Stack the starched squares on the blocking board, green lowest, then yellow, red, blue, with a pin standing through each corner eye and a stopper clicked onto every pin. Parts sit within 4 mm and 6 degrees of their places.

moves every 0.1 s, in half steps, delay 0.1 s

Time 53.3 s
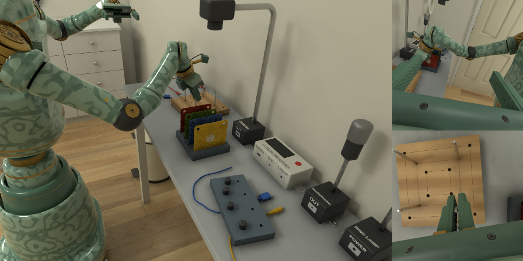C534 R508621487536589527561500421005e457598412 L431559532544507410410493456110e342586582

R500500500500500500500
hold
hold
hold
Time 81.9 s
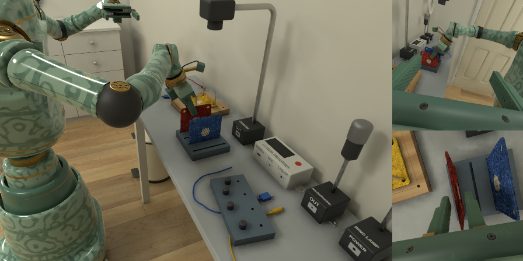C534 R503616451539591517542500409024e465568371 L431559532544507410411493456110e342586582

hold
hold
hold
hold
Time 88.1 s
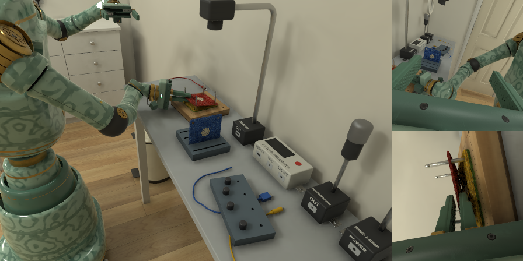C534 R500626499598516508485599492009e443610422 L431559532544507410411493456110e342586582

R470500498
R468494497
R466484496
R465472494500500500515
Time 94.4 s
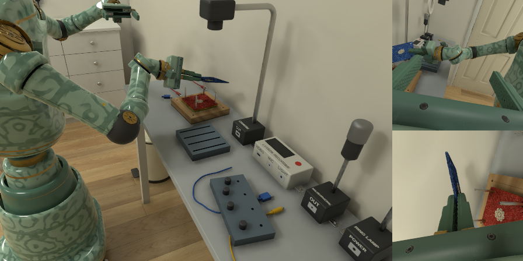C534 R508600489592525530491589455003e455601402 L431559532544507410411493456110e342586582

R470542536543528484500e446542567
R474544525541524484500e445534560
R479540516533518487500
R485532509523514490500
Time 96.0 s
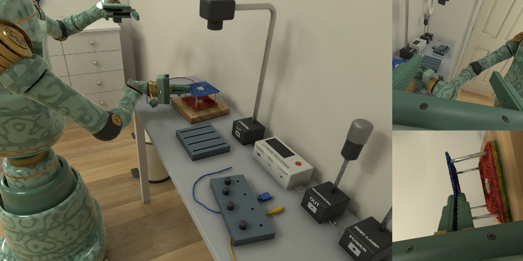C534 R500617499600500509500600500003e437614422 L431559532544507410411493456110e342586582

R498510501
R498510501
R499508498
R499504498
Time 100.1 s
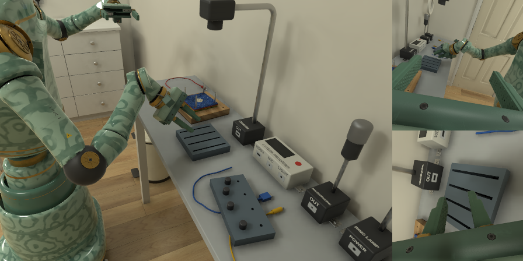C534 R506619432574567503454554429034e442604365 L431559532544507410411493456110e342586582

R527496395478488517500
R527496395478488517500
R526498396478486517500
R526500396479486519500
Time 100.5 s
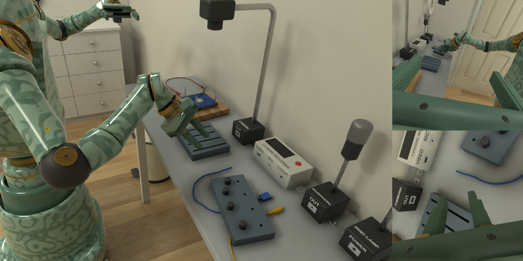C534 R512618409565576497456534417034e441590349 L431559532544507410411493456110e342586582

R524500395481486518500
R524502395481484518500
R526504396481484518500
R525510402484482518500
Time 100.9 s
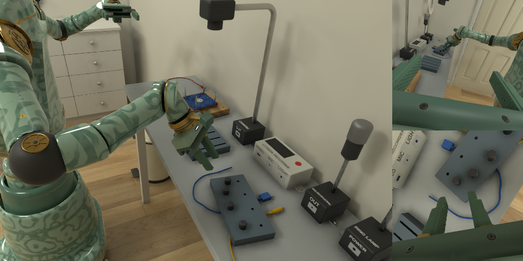C534 R518619386554584491463515408034e437576339 L431559532544507410411493456110e342586582

R522514414488484517500
R518514435490488513500
R510508461493492508500
R503504485
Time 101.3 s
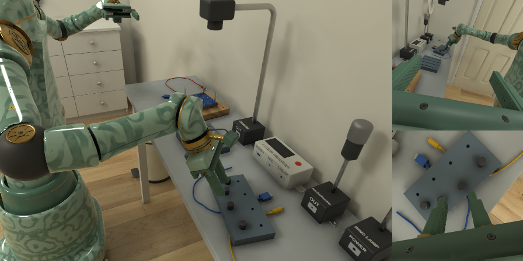C534 R523622367545589489473502404034e436572336 L431559532544507410411493456110e342586582

hold
hold
hold
hold
R507514499498498501500
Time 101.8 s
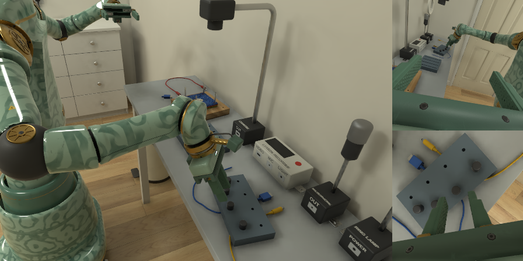C534 R524622365544589488474500403034e436572336 L431559532544507410411493456110e342586582

R516530501
R517534499
R514532499
R513528497
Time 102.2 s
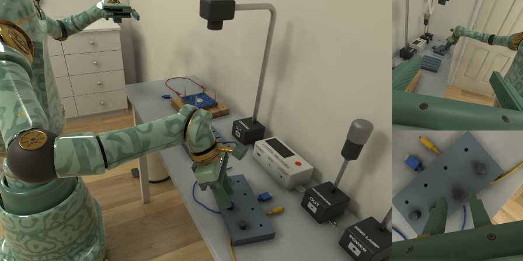C534 R527628365543589488475499403034e438576339 L431559532544507410411493456110e342586582

R510524497
R506514498
hold
hold
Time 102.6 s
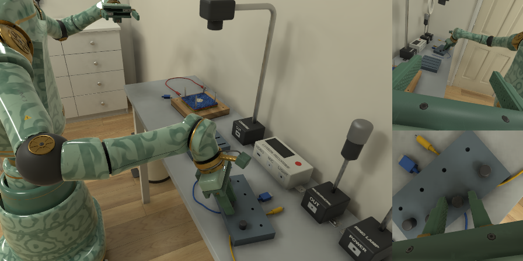C534 R529633365543589488475499403034e439580341 L431559532544507410411493456110e342586582

R500498500500500500466
hold
hold
hold
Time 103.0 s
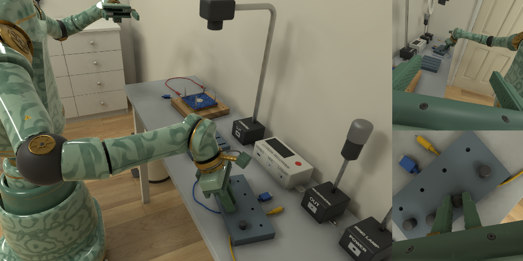C534 R529633365543589488475499403017e439580342 L431559532544507410411493456110e342586582

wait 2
R498480501
R499462506500498500500
R497464522501492502500
R494476545502486503500
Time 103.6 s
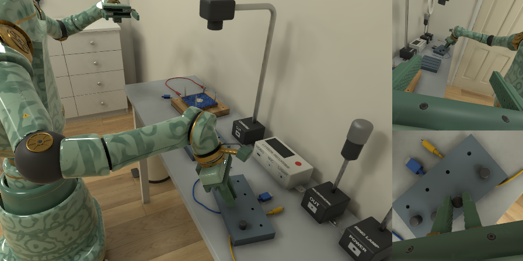C534 R529628366543589489476499403017e439578341 L431559532544507410410493456110e342586582

R495482572502482503500
R493486592501478502500
R491488603501476502500
R491488606501478502500
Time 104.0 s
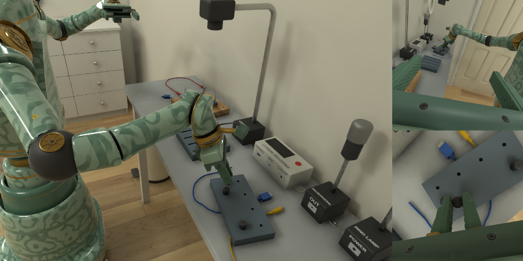C534 R528624383543590496491500400017e443580345 L431559532544507410411493456110e342586582

R491490606501478502500
R490492604501478502500
R488490605503480500500e527526555
R488490605502480499500
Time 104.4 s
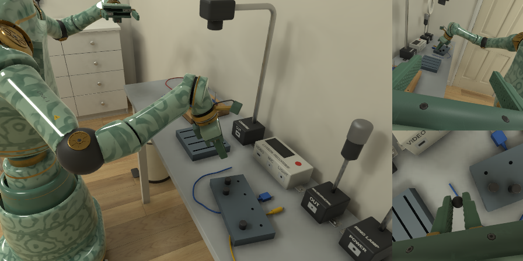C534 R526622406542591504508501400017e449585355 L431559532544507410411493456110e342586582

R487490604500480500500
R487490604501480502500
R487488604501482502500
R484488604500482500500
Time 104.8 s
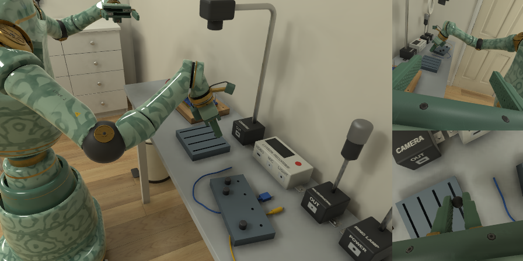C534 R523620430540591511523501403017e456589368 L431559532544507410411493456110e342586582

R484488604502482499500
R484488604502480499500
R484486604502480499500
R483486602502482499500e513500579
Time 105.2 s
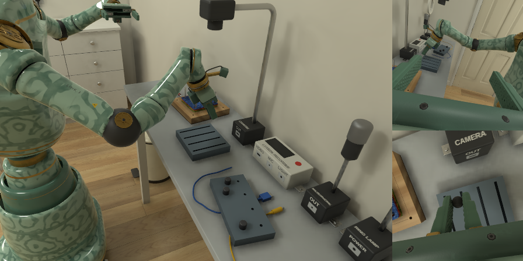C534 R520618453539591516537501407017e461590384 L431559532544507410411493456110e342586582

R481486603502482499500e510498581
R481486603502482499500e507492581
R483486602500480497500
R481486603500480497500
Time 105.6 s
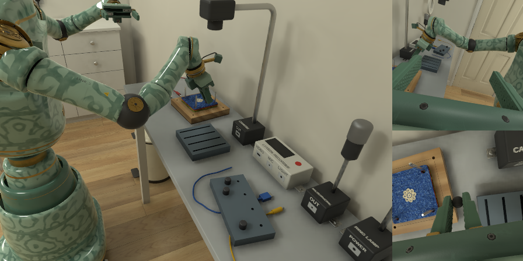C534 R516615476536591522549501413017e463589401 L431559532544507410411493456110e342586582

R483488602502482499500
R483490602502482499500
R486492602502480496500
R487496597502480496500
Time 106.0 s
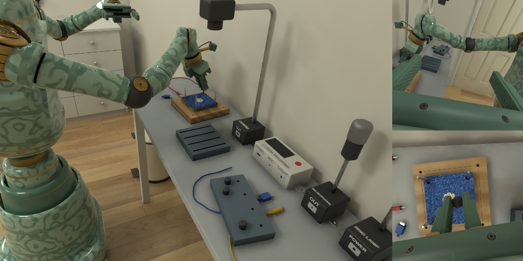C534 R513613499533590527562501421017e463584420 L431559532544507410411493456110e342586582

R492500577503484498500
R496502554503490498500
R500502526503494498500
R502500506
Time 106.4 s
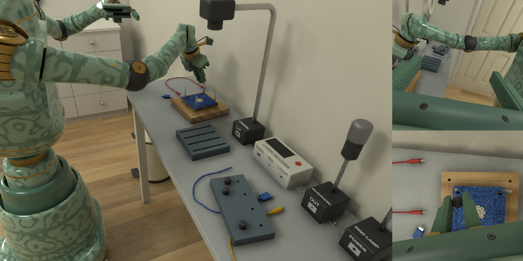C534 R511613514532590531570500428017e459578434 L431559533544507410411493456110e342586582

hold
hold
R510502510
R519508518
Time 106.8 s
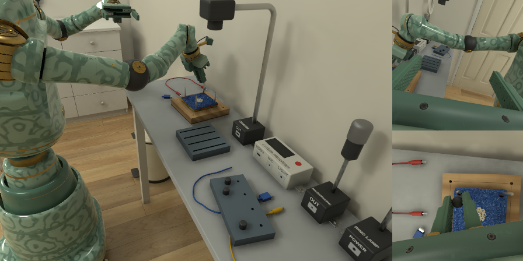C534 R512613514532589532570500429017e459578434 L431559532544507410411493456110e342586582

R514514515
R505516504
R500512497
hold
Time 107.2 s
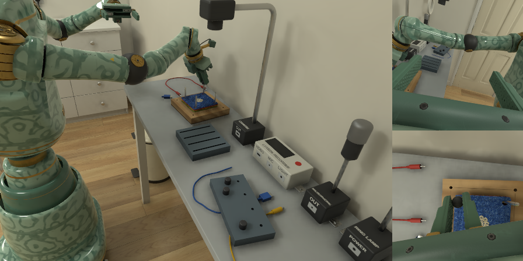C534 R515616517532589532570500429017e457575439 L431559532544507410411493456110e342586582

hold
R500498500
hold
R500500500
R499506498
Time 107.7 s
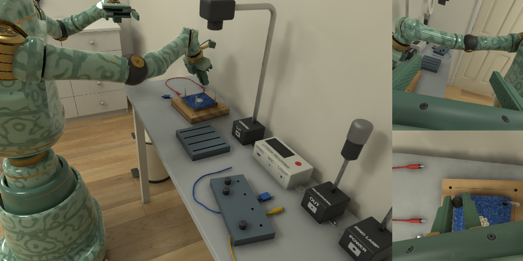C534 R515617517532589532570500428017e457575439 L431559532544507410411493456110e342586582

R499512498
R499516498
R499524498
hold
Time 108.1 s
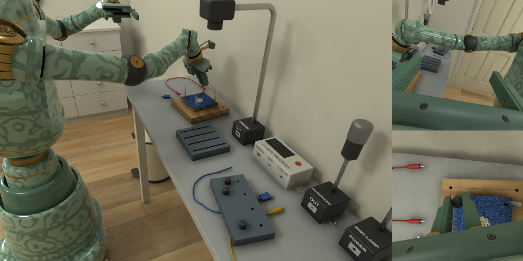C534 R514617517533589533570500429017e457576439 L431558532544507410410493456110e342586582

R500522497497500502500
R500522497
hold
R500520497
R500512497
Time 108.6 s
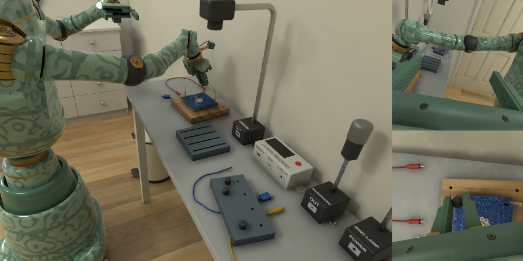C534 R514618517533589532570500429017e457576439 L431559532544507410410493456110e342586582

R500502497498502504517
hold
R500496500500500500500
hold
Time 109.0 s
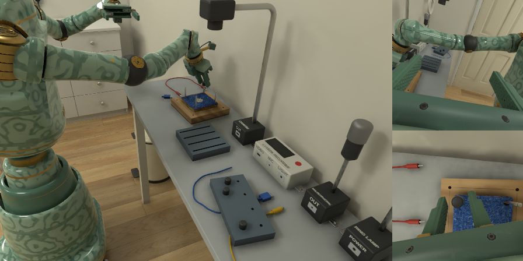C534 R515618517532589531569500428034e457576439 L431559533544507410411493456110e342586582

R498494497
R493480491
R488464484
R491466472498500501500
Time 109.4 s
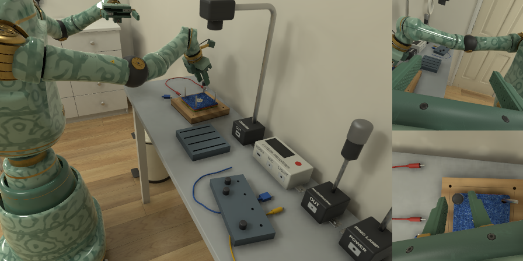C534 R514615516533589532570500428034e458576438 L431559533544507410411493456110e342586582

R498482461500502503500
R509498440501506504500
R517506418499512506500
R519512401498516504500
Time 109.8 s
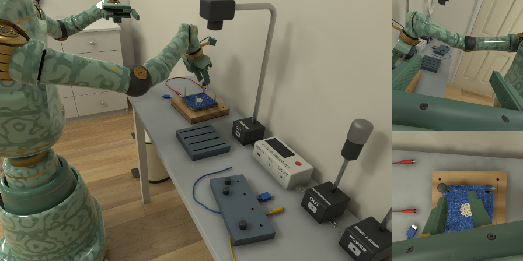C534 R514612505532590531567501426034e461579429 L431559533544507410410493456110e342586582

R520516396500518503500
R520516393500520503500
R520516393500522503500
R518514392500522503500
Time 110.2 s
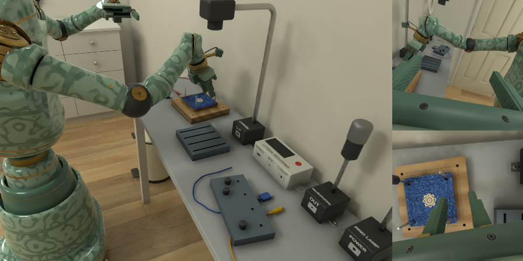C534 R519615482535590526556502417034e464586411 L431559532544507410411493456110e342586582

R516514391500522503500
R516512391500524503500
R515510389498524501500
R514510391498522501500
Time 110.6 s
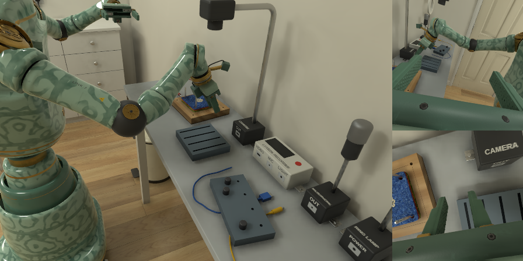C534 R522617459537591520541503409034e463589393 L431559532544507410411493456110e342586582

R514508391498522501500
R511504390500522500500
R509502391500522500500e476498430
R508504390498522501500
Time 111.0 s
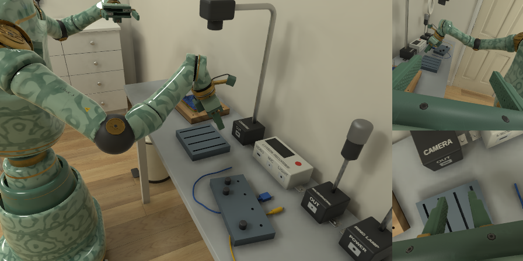C534 R525619435540591513525503403034e459589376 L431559532544507410411493456110e342586582

R508502390498522501500
R506500391500522500500
R505500392500522500500
R504498391500520500500
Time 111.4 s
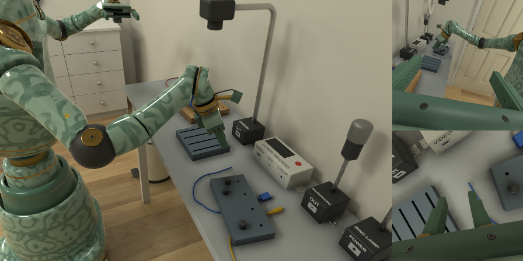C534 R527619410542591506508503400034e453587361 L431559532544507410411493456110e342586582

R504498391497520500500
R504496391497522500500
R504496391499522498500
R502498392499520498500
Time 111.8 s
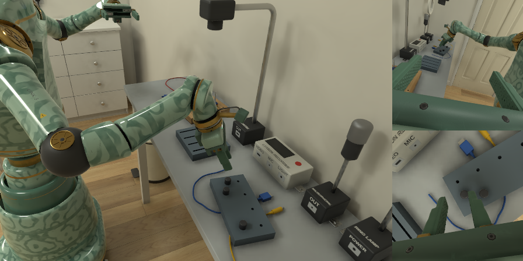C534 R528619386542591499492502400034e446581348 L431559532544507410411493456110e342586582

R502500392499520498500
R503504394496522498500
R505508399496522498500
R506514419496518498500
